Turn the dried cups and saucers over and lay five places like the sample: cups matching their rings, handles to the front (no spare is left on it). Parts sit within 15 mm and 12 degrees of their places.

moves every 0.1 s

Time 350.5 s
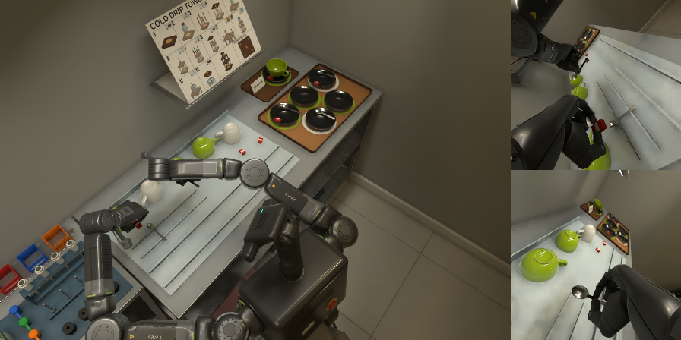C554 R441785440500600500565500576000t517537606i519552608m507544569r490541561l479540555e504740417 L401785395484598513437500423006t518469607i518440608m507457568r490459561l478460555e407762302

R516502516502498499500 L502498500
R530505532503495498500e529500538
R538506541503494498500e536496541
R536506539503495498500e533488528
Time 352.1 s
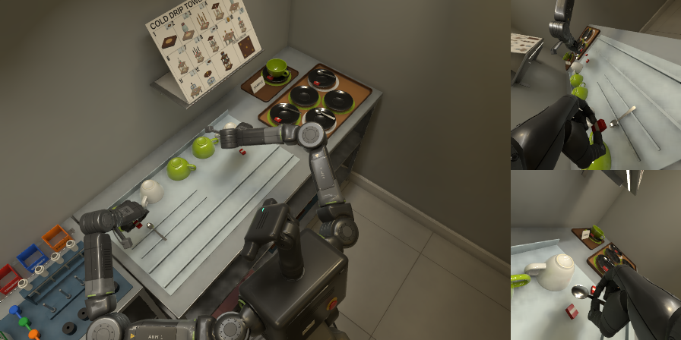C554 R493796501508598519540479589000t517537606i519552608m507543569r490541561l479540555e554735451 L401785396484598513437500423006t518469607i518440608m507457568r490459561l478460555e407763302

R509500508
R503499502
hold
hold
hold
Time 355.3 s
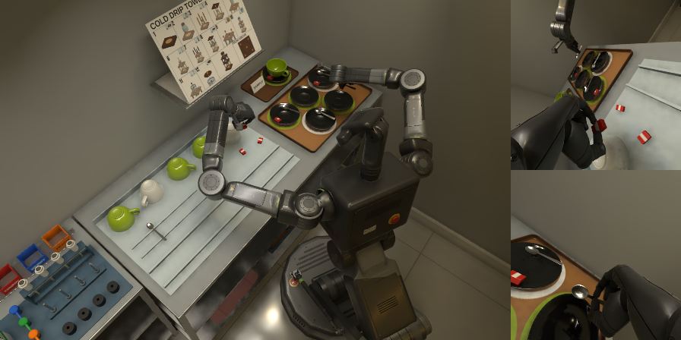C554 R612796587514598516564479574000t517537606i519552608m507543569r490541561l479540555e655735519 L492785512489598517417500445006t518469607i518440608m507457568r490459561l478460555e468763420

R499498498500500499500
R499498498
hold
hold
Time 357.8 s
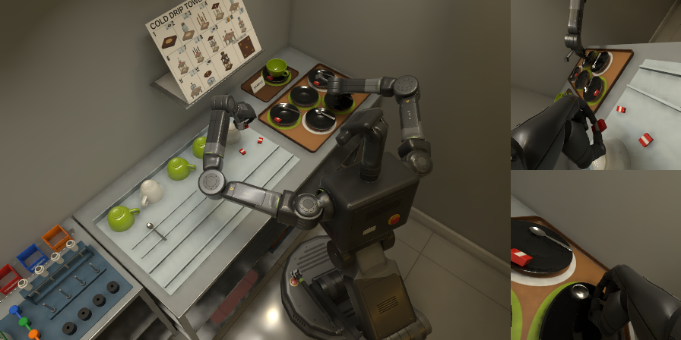C554 R613814589515598516564478574000t517537606i519552608m507544569r490541561l479540555e654747523 L494785513488598516417499444006t518469607i518440608m507457568r490459561l478460555e469762422

R501501500t500501500 L555505519495495507500
Rt500499500i500501500 L556506520494494507500e520487539
Rt500498500 L556505519495494507500e523485539
Rt500497500i500503500 L555505518495495507500e527487540
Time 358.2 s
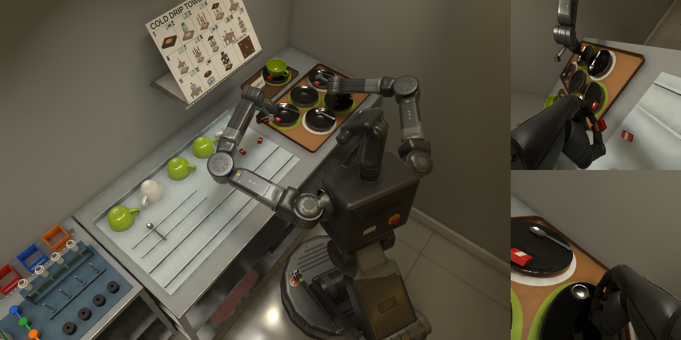C554 R613815589514598516564478574000t517536606i519553608m507544569r490541561l479540555e654747523 L516788521477597506423486438006t518469607i518440608m507457568r490459561l478460555e477758438

R501498499t500496501 L555506518495495506500e532489542
R501494499t500494501i499508500m500500501r500500501l500500501 L555506518495495506500e538490543
R500487499i499508500m500500503r500500502l500500502 L553505518495495506500e542489540
R500481498t501499500i499506500m500500504 L554505518495495507500
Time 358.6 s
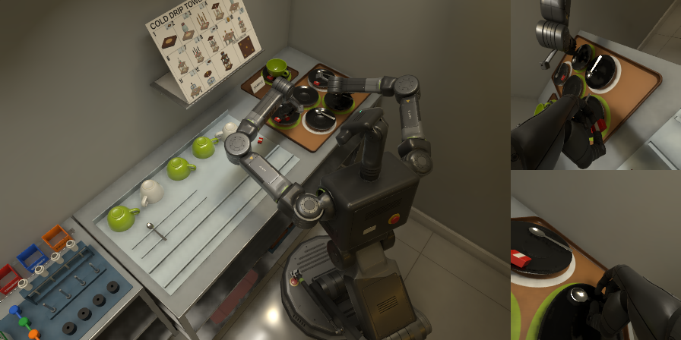C554 R613813589515598516564478574006t517530607i519560608m507543570r490541562l479540556e655746523 L539791530468595496429474435006t518469607i518440608m507457568r490459561l478460555e492753456

R500472498m500500504r500500502l500500502 L553506518495495507500
R501463500t500501500r500500502l500500502 L554506518496495506500
R508458502r500500502 L553505518496495506500
R516458503r500500502 L551506517496495506500e566495525
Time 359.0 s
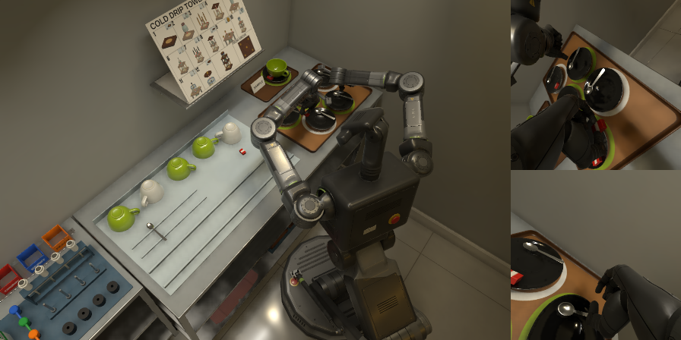C554 R614799589514598516564478574007t517531607i518562608m507543573r490541565l478540559e657740521 L561794538460591486437462432006t518469607i518440608m507457568r490459561l478460555e515750470

R518467504l500499501 L541505512496496505500
R516478503m499500501 L527502507498497503500
R508489501l501499501 L511500503
L502499501
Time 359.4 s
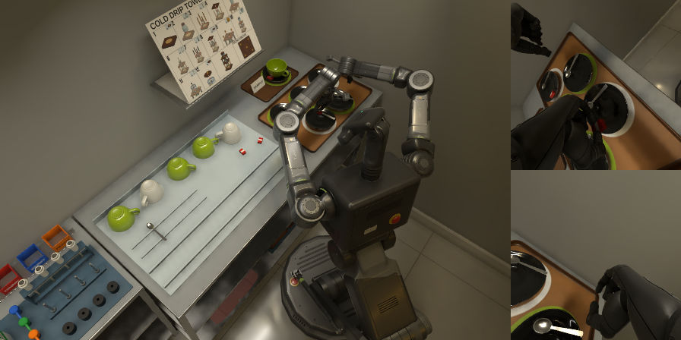C554 R621790591514598516564479574007t517531607i518563608m506543574r490541566l478539560e662736519 L574795542456588480443456431006t518469607i518440608m507457568r490459561l478460555e532749475

L499499499
hold
hold
hold
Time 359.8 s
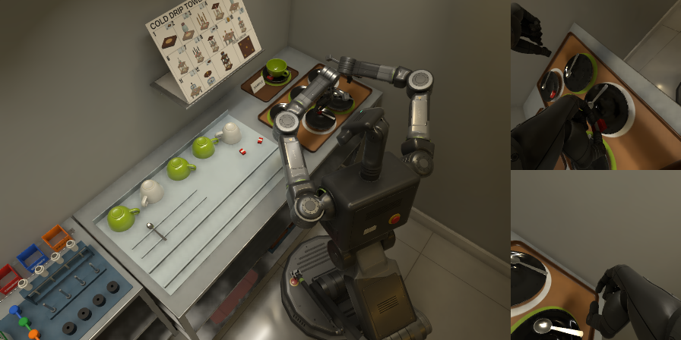C554 R621790591514598516564478574007t517531607i518563608m506543574r490541566l479539560e662736519 L574796542457588481442456431006t518469607i518440608m507457568r490459561l478460555e532749475

hold
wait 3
R498498498 L498499498
L497499498
hold
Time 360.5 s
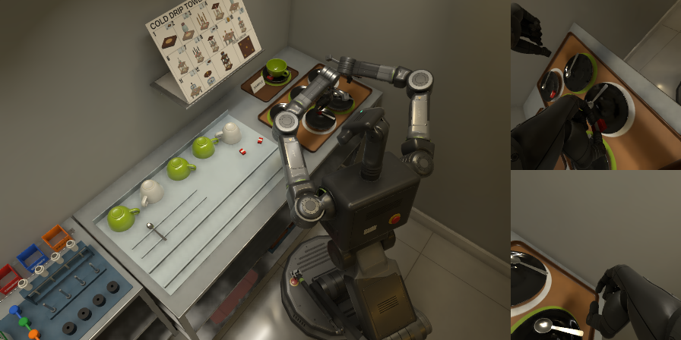C554 R620790591514598516564478574007t517531607i518563608m506543574r490541566l479539560e662736519 L573796542457588481442456431006t518469607i518440608m507457568r490459561l478460555e531749475

hold
hold
L497512496500500501500
L495526493
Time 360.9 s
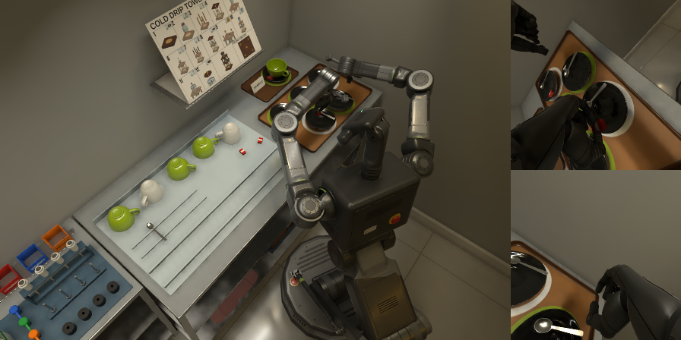C554 R620790591514598516564478574007t517531607i518563608m506543574r490541566l479539560e662736519 L573799541456588481443456431006t518469607i518440608m507457568r490459561l478460555e531750475

L493532492
L494528493500499500500
L496521495
L498513496e498505500
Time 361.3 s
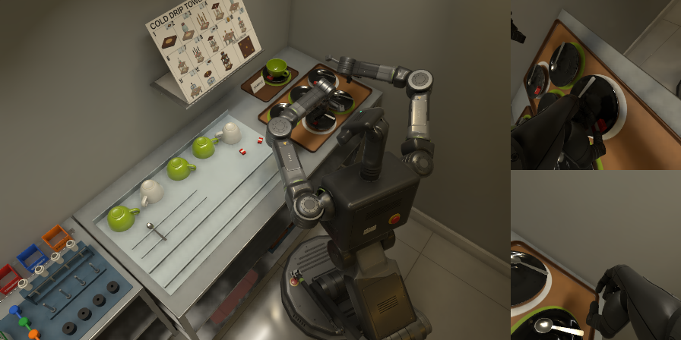C554 R620790591514598516564478574007t517531607i518563608m506543574r490541566l479539560e662736519 L571810539456588480443456431006t518469607i518440608m507457568r490459561l478460555e526757475

L499508498501500501500
L499505498
L499504498500500500500
L499503499
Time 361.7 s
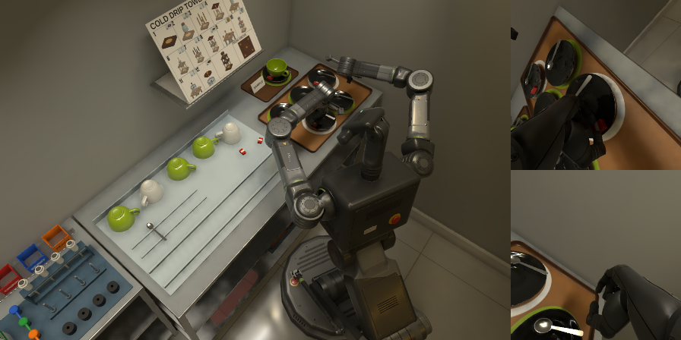C554 R620790591514598516564478574007t517531607i518563608m506543574r490541566l479539560e662736519 L570813539455587480444456430006t518469607i518440608m507457568r490459561l478460555e525757475

Lt500499500i500501500
Lt500501500i500499500
Lt500502500
Lt500503500i500498500
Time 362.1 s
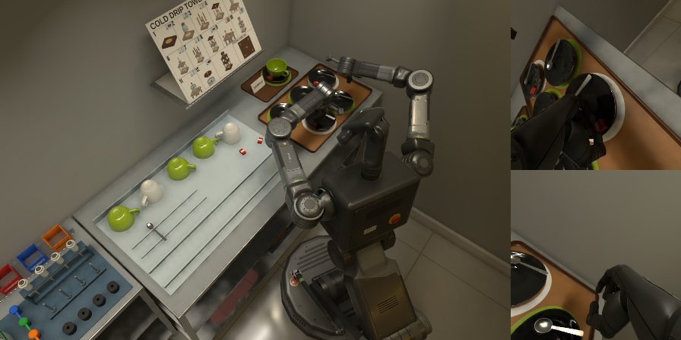C554 R620790591514598516564478574007t517531607i518563608m506543574r490541566l479539560e662736519 L570813539455587480444456430008t518470607i518439609m507457568r490459561l478460555e525758475

Lt500503500i500497500
Lt499504500i499494500m500500501r500500501l500500501
Lt499501499i499495499m500500503r500500502l500500502
Li499497499m500500504
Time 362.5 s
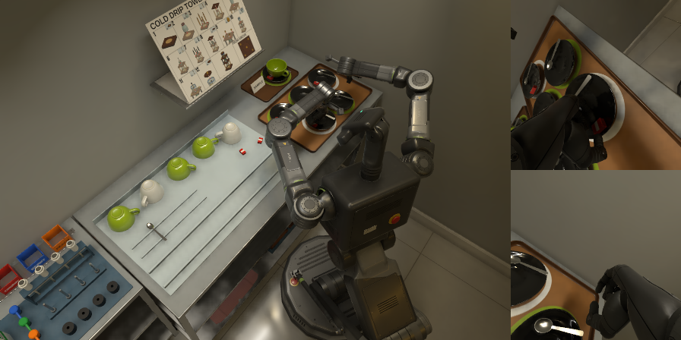C554 R620790591514598516564478574007t517531607i518563608m506543574r490541566l479539560e662736519 L570813539455587480444456430014t517474606i517433608m507457570r490459562l478460557e525758475

Lt500499500m500500504r500500502l500500502
Lr500500502
hold
Lm499500501r500500502l501500501
hold
L499498499m500500501r500501501
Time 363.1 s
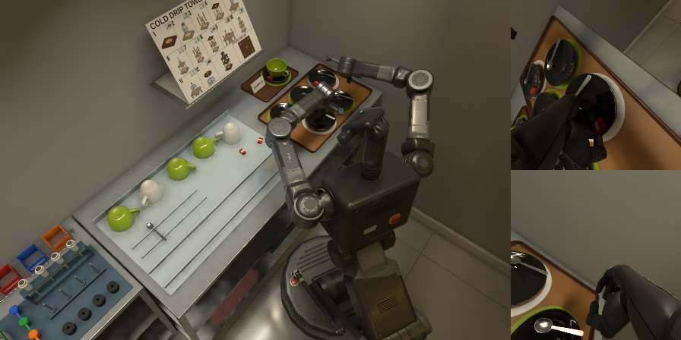C554 R620790591514598516564478574007t517531607i518563608m506543574r490541566l479539560e662736519 L570813539455587480444456430013t517473607i517433608m506457574r490459565l479460559e525758475

L500496499r500501501l500501501
L500494499
L501490500
L501484500
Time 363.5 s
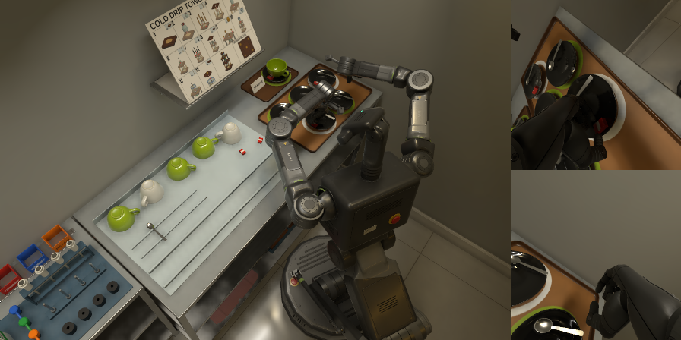C554 R620790591514598516564478574007t517531607i518563608m506543574r490541566l479539560e662736519 L571811540455587480444456430013t517473607i517433608m506457574r490460566l479461560e526757475

L501473500
L498465498
L490465492
R496499497500500501500t500497500i499503500 L480471486e480483492
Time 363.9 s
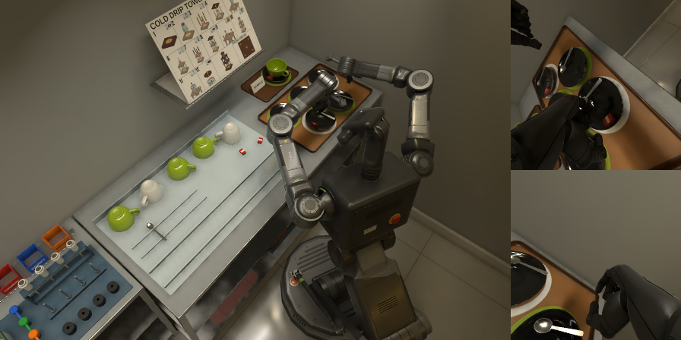C554 R620790591514598516564478574007t517531607i518563608m506543574r490541566l479539560e662736519 L570799539455587481444456430013t517473607i517433608m506457574r490460566l478461560e525751474

R480503486499501502500t500492500i499508500 L467479479
R463508474497503503500t499491499i498512500 L457487474
R454511468497504503500t499491500 L453491470
R453512466497504503500 L453492469e454498474
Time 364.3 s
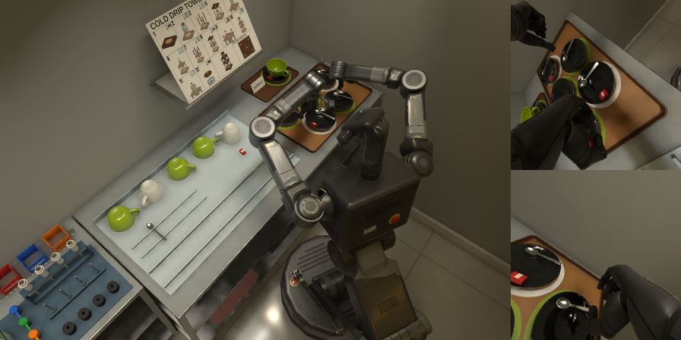C554 R608793582511599513567483572021t517522606i516573608m506543574r490541566l479539560e654737520 L553793529455587481444456430013t517473607i517433608m506457574r490460566l478461560e507748466

R455511467497504503500 L454491470e458497472
R456511467496504504500 L455491471e461498470
R455511467496504504500 L454491470e463500468
R456511469496504503500 L456492471e466502467
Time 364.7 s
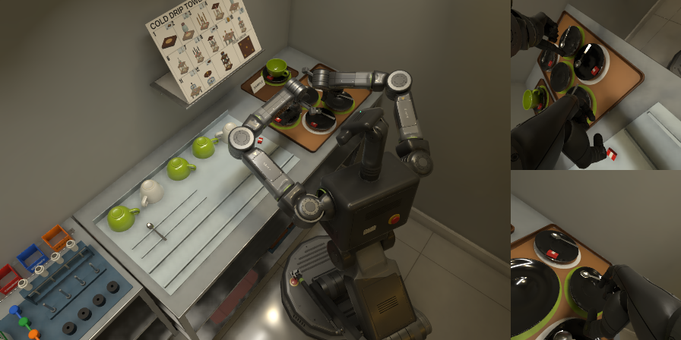C554 R589798568507599507572490569025t516519607i516575608m506543574r490541566l479539560e641739520 L534790516455587481443456430013t517473607i517433608m506457574r490460566l479461560e490747452

R465508475497503503500 L464493477e475501473
R477506483 L477495485
R490501492 L490497493
hold
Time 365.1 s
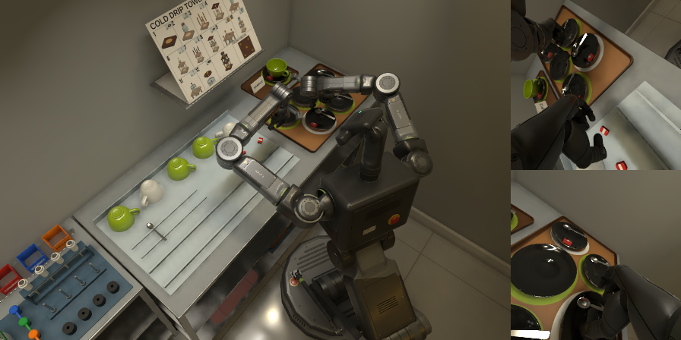C554 R578801560505600504574493567025t516519607i516575608m506543574r490541566l479539560e631740520 L523788509456588481443456430013t517473607i517433608m506457574r490460566l478461560e482747443

R502499500
hold
hold
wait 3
R502499500 L502499500
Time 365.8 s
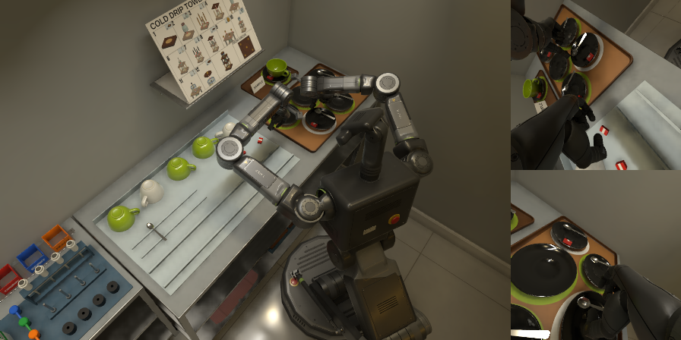C554 R578801560505600504574494567025t516519607i516575608m506543574r490541566l479539560e632740520 L523788509455587480444456430013t517473607i517433608m506457574r490460566l479461560e482747443

hold
hold
R501499499
hold
R501501499
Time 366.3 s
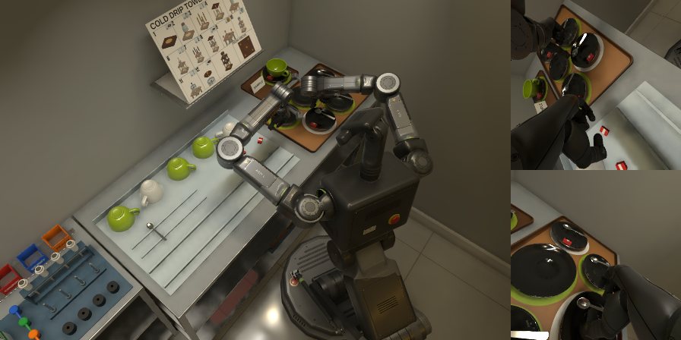C554 R578801560505600504574494567025t516519607i516575608m506543574r490541566l479539560e632741520 L524788509455587480444456430013t517473607i517433608m506457574r490460566l479461560e483747444

R501510499500501501500 L501498499
R500519499
R500523500
R500521499
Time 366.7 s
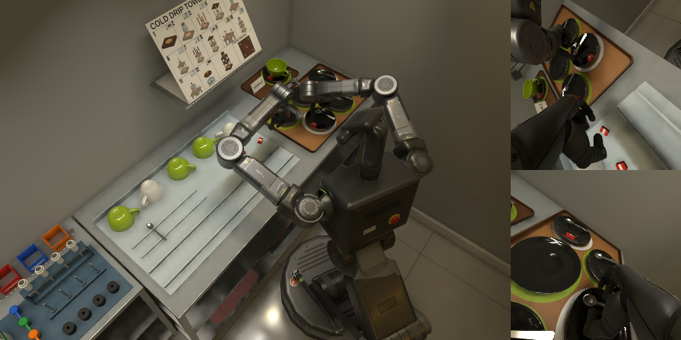C554 R578810561504600504575494566025t516519607i516575608m506543574r490541566l479539560e631744521 L524788509455587480444456430013t517473607i517433608m506457574r490460566l478461560e483747444

R500516499
R500511498
R499506497
R499503497
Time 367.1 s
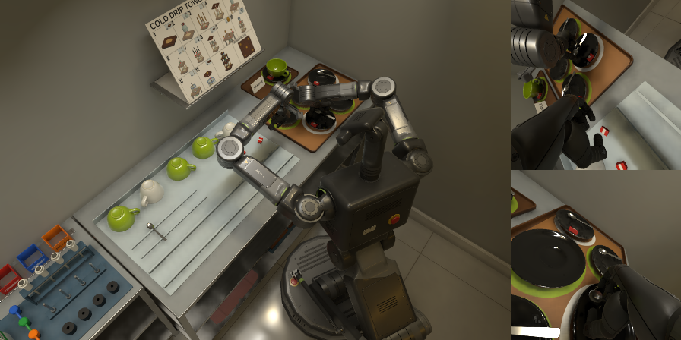C554 R577814560504600504575494566025t516519607i516575608m506543574r490541566l479539560e631747521 L524788509455587480444456430013t517473607i517433608m506457574r490460566l479461560e483747444

R498501497
R498500496
R498500496499500500500
R499500497
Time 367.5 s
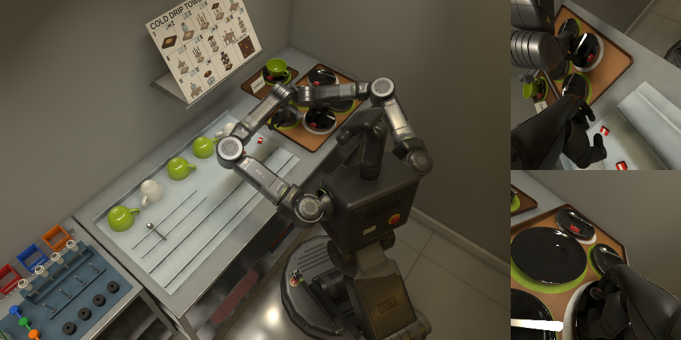C554 R577815559504600503575495566025t516519607i516575608m506543574r490541566l479539560e630747521 L524788509455587480444456430013t517473607i517433608m506457574r490460566l479461560e483747444

R501499499
R502498500
R503497502 L501499499
R503496503
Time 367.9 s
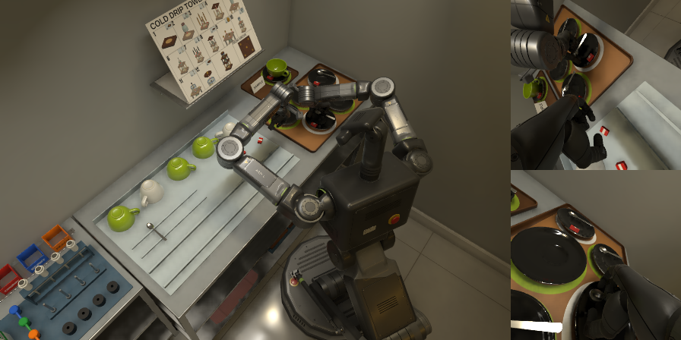C554 R577814559504600503575495566025t516519607i516575608m506543574r490541566l479539560e630747521 L524788509455587480444456430013t517473607i517433608m506457574r490460566l479461560e483747444

R503491502
R503484501
R502474500
R503468501t500502500i500497500
